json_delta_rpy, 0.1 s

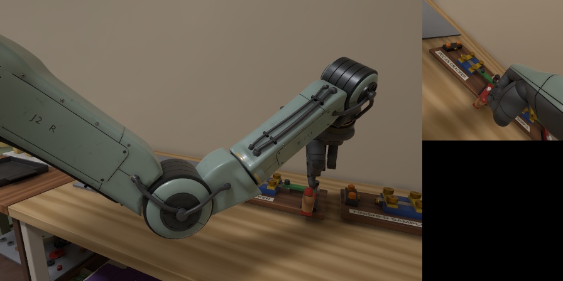R 599 -403 123, 0 0 -100, 98 17 0, 0, tips 27 53 96, 23 57 149, 8 52 90, -14 48 80. Base. Camera -17 -432 362, 87 43 -24, 44 -90 0

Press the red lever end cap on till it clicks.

{"arm": {"position": {"x": 0.0, "y": -0.1, "z": -1.1}}}
